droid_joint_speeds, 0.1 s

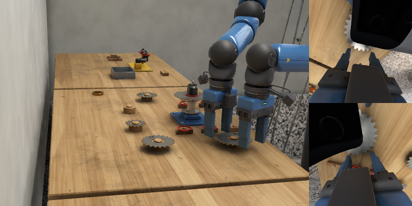R joints -53 31 50 0 -81 -63, 395 204 30, 0 0 -100, 90 44 0, 58. L joints 21 -12 108 0 -95 -85, 340 315 38, 0 0 -100, -90 -44 0, 58. Torso joints 828. Base. Camera 836 1271 430, -22 -94 -27, -97 22 3

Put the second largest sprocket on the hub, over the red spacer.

[0.00, 0.02, 0.00, 0.00, -0.02, 0.00, 0.38, 0.01, -0.01, -0.05, 0.00, 0.06, -0.01, 0.38, 0.000, 0.000, 0.000, 0.00]
